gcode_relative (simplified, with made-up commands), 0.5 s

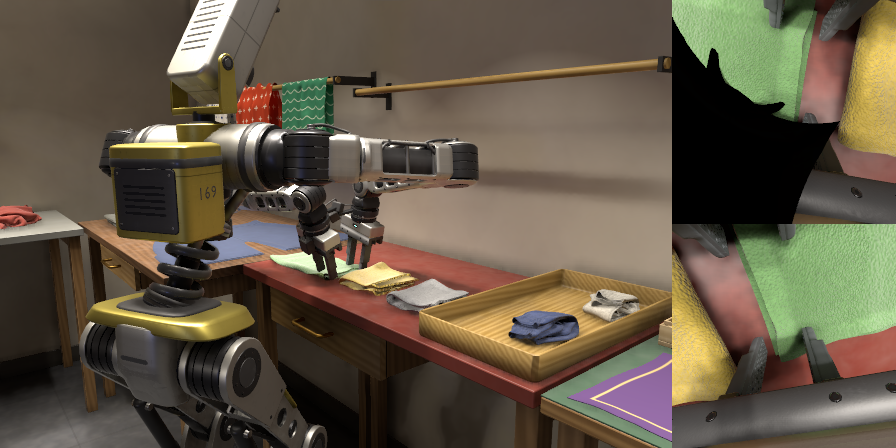R 422 -145 782, 8 20 -98, 43 88 21, 39. L 334 -104 784, 41 2 -91, -43 -88 -21, 39. Base. Camera -792 -679 1130, 88 43 -18, 43 -90 -2

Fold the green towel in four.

T1 G91 G1 X2.4 Y5.7 Z-5.1 A0.0 B0.0 C0.0 S19.4
T2 G91 G1 X2.5 Y6.2 Z-5.0 A0.0 B0.0 C0.0 S19.2
